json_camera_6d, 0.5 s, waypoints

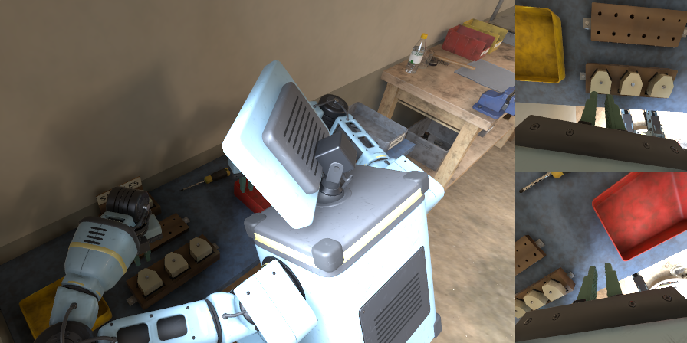R -35 49 1146, -7 73 68, 91 -22 34, 15. L -296 222 935, -7 73 68, 84 -33 44, 15. Base. Camera 973, 7 -73 -68
{"right": {"position": [-0.035, 0.049, 1.146], "rotation": [-0.402, -0.642, 0.653, 0.913, -0.224, 0.342], "gripper": 0.015}, "left": {"position": [-0.296, 0.222, 0.935], "rotation": [-0.541, -0.600, 0.589, 0.838, -0.327, 0.438], "gripper": 0.015}, "base": [0.000, 0.000, 0.000]}

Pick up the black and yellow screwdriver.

{"right": {"position": [-0.035, 0.048, 1.146], "rotation": [-0.401, -0.641, 0.654, 0.913, -0.221, 0.344], "gripper": 0.015}, "left": {"position": [-0.297, 0.223, 0.935], "rotation": [-0.537, -0.601, 0.592, 0.841, -0.323, 0.434], "gripper": 0.015}, "base": [0.002, -0.022, 0.000]}
